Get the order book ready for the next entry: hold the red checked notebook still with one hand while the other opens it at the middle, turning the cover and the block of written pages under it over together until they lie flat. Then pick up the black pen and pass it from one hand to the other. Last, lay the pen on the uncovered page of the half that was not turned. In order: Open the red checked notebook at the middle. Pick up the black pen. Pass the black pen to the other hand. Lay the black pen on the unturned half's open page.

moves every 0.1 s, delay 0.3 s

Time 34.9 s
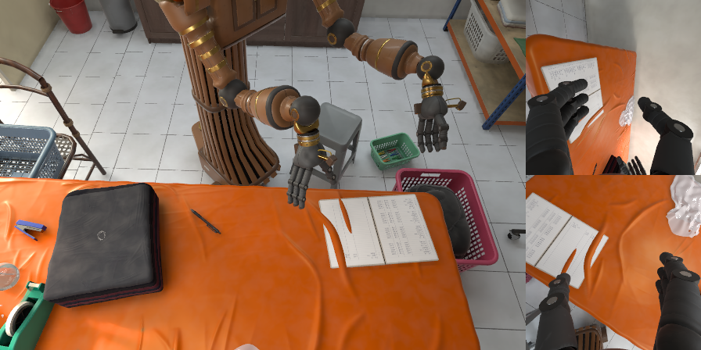C558 R537710367517583448422480441126t500425645i523574647m500574647r477574647e476701454 L631704403507553415490416447074t500547645i523455646m500455646r477455646e569686514

Ri500515489r500515489
Ri500511491r500511491
hold
hold
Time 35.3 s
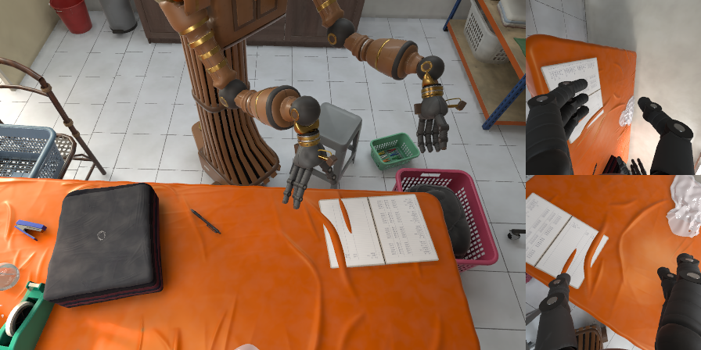C558 R538710367517583448422480441126t500425645i523595635m500574647r477595635e476701454 L631704403507553415490416447074t500547645i523455646m500455646r477455646e569686514

R492506498500500499500t500505500m500495500 L496494497501504495500
R482512496500500498500t500512500m500488500 L492488492502509490500
R471519494500499497500m500489500 L487482488502514484500
R463523493500499497500t500510499m500490499 L484478485502518479500
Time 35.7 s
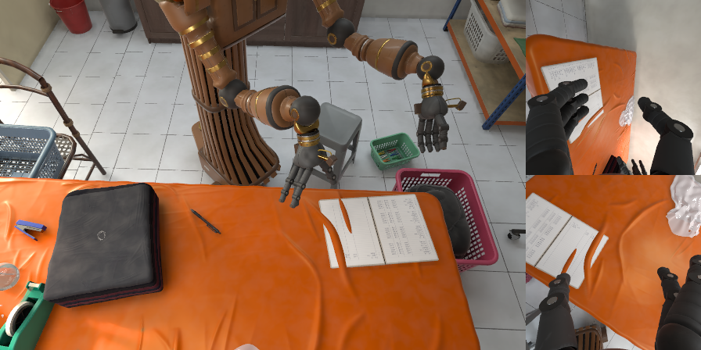C558 R537710367518583448422480441126t500425645i523602629m500573647r477602629e476701454 L631704403507553415489416447074t500547645i523455646m500455646r477455646e569686514

R459525495501499497500t500507499m500489499 L483476485503520477500
R459524497501498497500t500506500m500489500 L482476486502520477500
R458523498500498498500t500506500m500488500 L483477487502520477500
R458521500500499498500t500507500m500487496 L483477487502520477500
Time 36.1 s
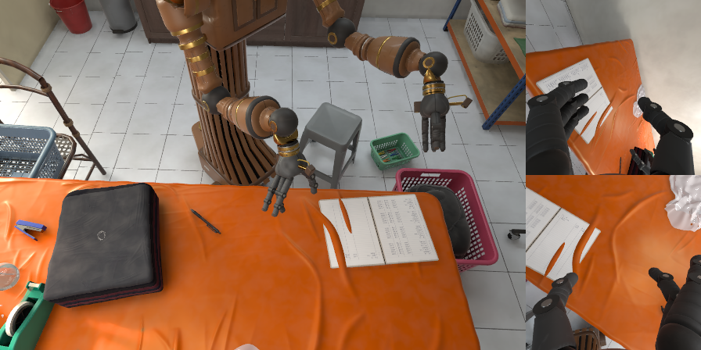C558 R524719365521583448421483441103t500438645i523603629m500559647r477603629e461706452 L625696397502554416455425451074t500547645i523455646m500455646r477455646e568683510

R458521501501499499500t500508500m500488492 L482476488501520478500
R457521501502498500500t500509500m500486485 L482476489500521478500
R456519503502498500500t500509499m500489488 L482476489500521477500
R456518505502498500500t500509496m500490493 L482476490500520477500
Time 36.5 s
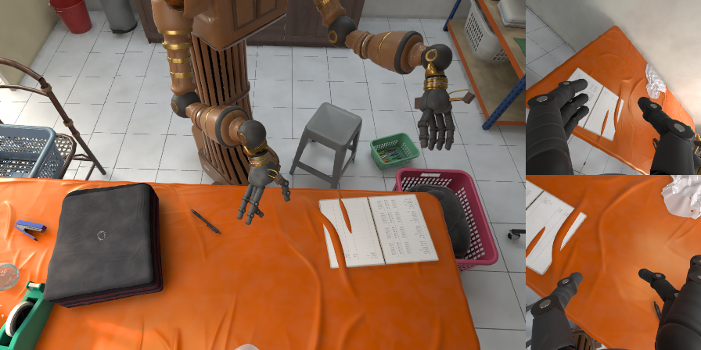C558 R503731365525582449422486439077t500446645i523603629m500540643r477603629e429708451 L616684391495557418416452472074t500547645i523455646m500455646r477455646e566676502

R457517506502498501500t500510492m500491497 L482477491500520478500
R456516506502498502500t500509489m500495499 L482477492500520478500
R456515507503497503500t500513487m500496500 L481476493499521478500
R456515508503496504500t500511490 L482477494499521478500
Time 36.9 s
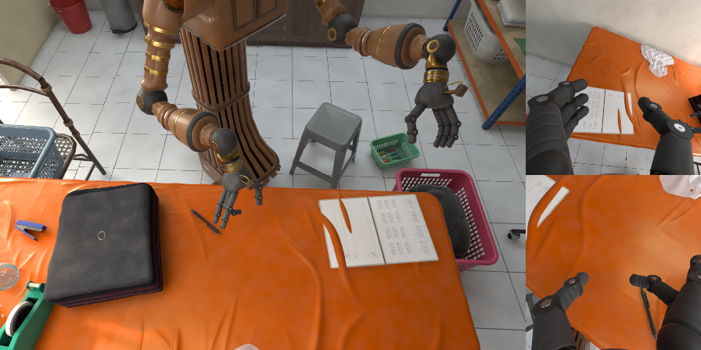C558 R486738367526584452424488436056t500455643i523603629m500528631r477603629e408703449 L608675387490558419402481498074t500547645i523455646m500455646r477455646e565672498

R456514509503496503500t500508495 L482477494499521478500
R456513509504496503500t500506499 L481477495499521478500
R455513509504495502500t500495504m500499500 L481477495498521478500
R456513509503495500500t500504501m500500499 L482478496498521479500
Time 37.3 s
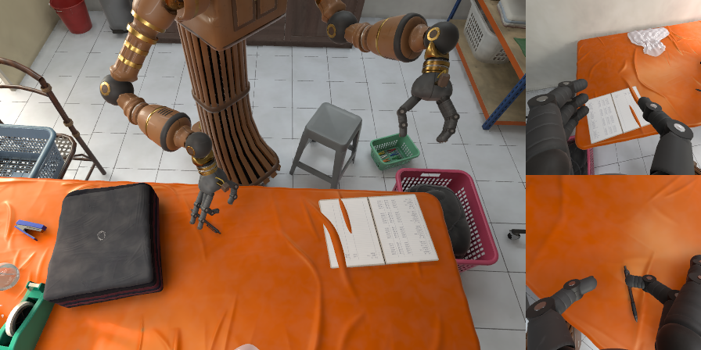C558 R466745370525587457428487432036t500470629i523603629m500523631r477603629e385689446 L600665384485561422406515530074t500547645i523455646m500455646r477455646e563666493

R463516508503494499500 L483479497499519481500
R472520506503495498500t500505498 L485482498499517483500
R485520503502497499500 L489486499499514487500
R497517503 L491490499499510491500
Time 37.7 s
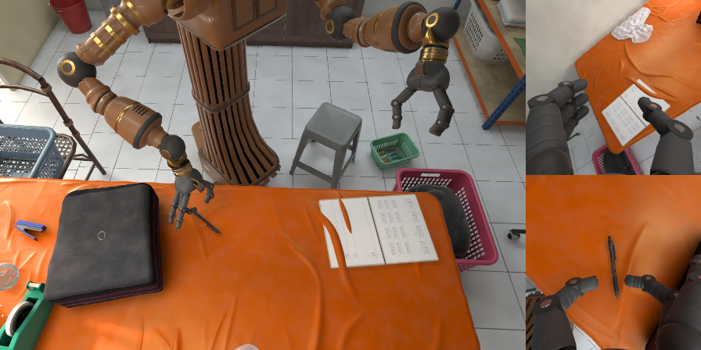C558 R447752375526589463433489426033t500472631i523603629m500523630r477603629e368663438 L591655382482565426430544556074t500547645i523455646m500455646r477455646e561660488

R502510502501499500500m500500501 L495495500499505495500
L499498501
R500500500500500500500
hold
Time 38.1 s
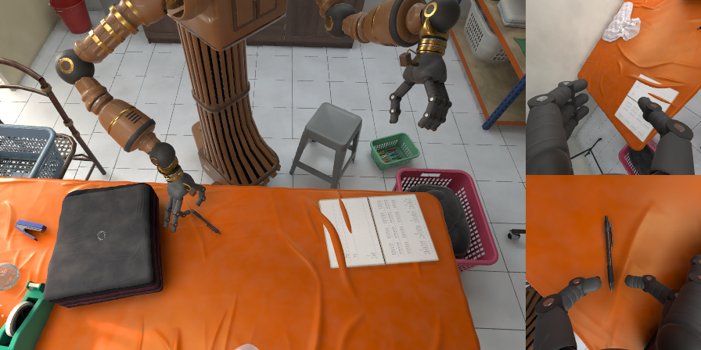C558 R442760377529590467436492423030t500475629i523603629m500523630r477603629e366662441 L587650381480567428451557566074t500547645i523455646m500455646r477455646e559655485

hold
Lt500504501i500492501m500496501r500492501
R500499501 Lt500513502i500475499m500486502r500475499
Lt500521502i500456491m500477501r500456491
Lt500524499i500459487m500477499r500459487
Li500472486m500485498r500470485
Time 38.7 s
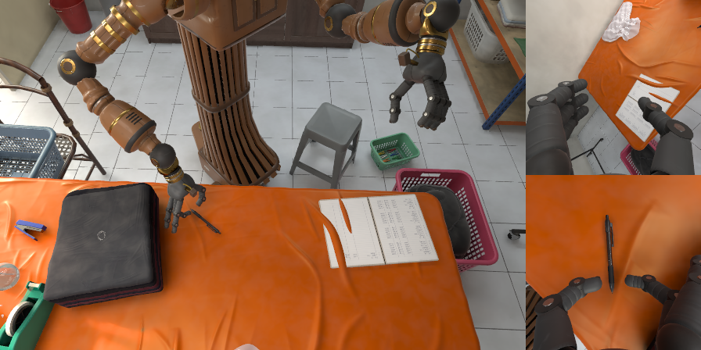C558 R442760377529590467437492423030t500475629i523603629m500523631r477603629e367664441 L587650381480567428451557566079t500549645i523450647m500452647r477450647e559656485

Lt500510498i500484489r500484489
Lr500491493
Li500495496
R500502500 Lt500496500m500504500
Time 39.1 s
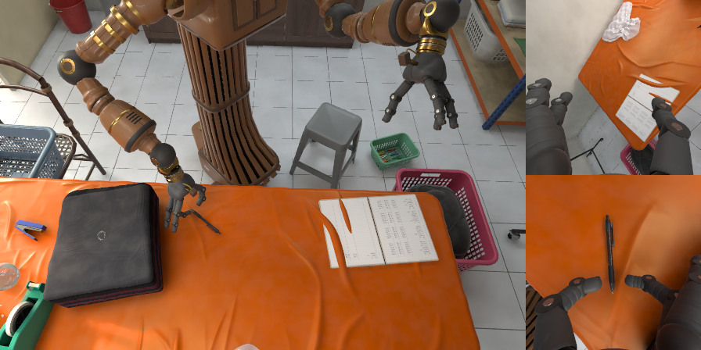C558 R442760377529590467436492423030t500475629i523603629m500523631r477603629e367664441 L587650381480567428451557566125t500571646i523407636m500429647r477406636e559656485

R498512501 Lt500488500m500512500
R497523502
R498522501 Lt500490499m500510499
R500515501 Lt500493499m500511499
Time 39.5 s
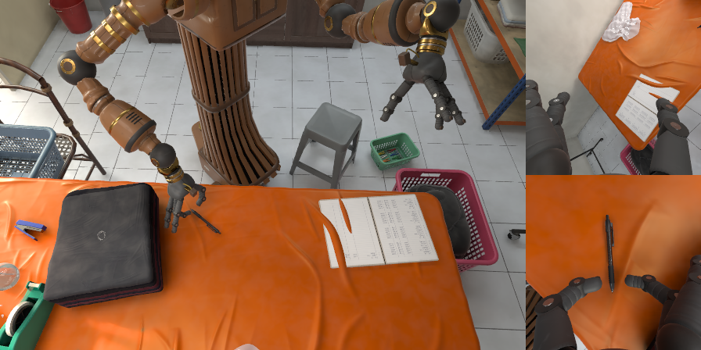C558 R442761377529590467437492423030t500475629i523603629m500523631r477603629e367665442 L587650381480567428451557566126t500574645i523398630m500428647r477397629e559656485

R500509501 Lt500494500m500511500
R500505500 Lt500494500m500512500
R500502500 Lt500493500m500513500
Lt500492500m500512500
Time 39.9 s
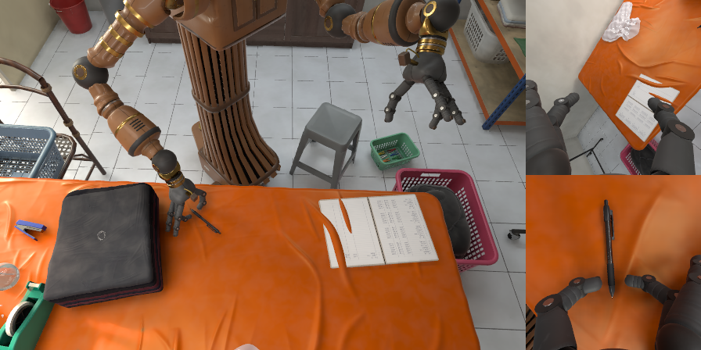C558 R441769377530590467437493423030t500475629i523603629m500523631r477603629e370675449 L587650381480567428451557566100t500561645i523398629m500443646r477397629e559655485

Lt500491499m500512500
Lt500491499m500512500
Lt500491500m500512500
Lt500491500m500511500
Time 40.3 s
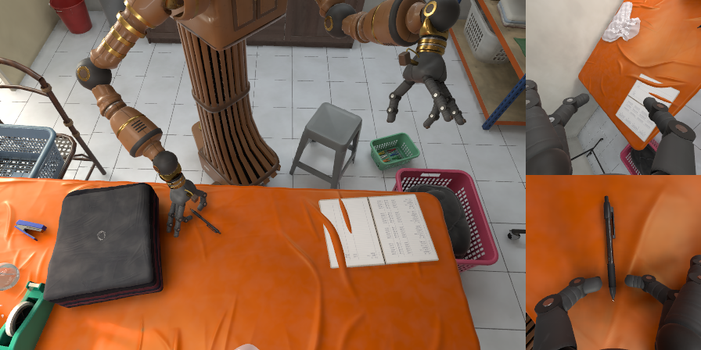C558 R441771377529590467437493423030t500476629i523603629m500523631r477603629e371677450 L587650381480567428451557566076t500553645i523398629m500460646r477397629e559656485

Lt500491500m500505500
Rt500502501m500496500 Lt500489500m500504500
Rt500504501m500495500 Lt500488500
Rt500504500m500495499 Lt500488500
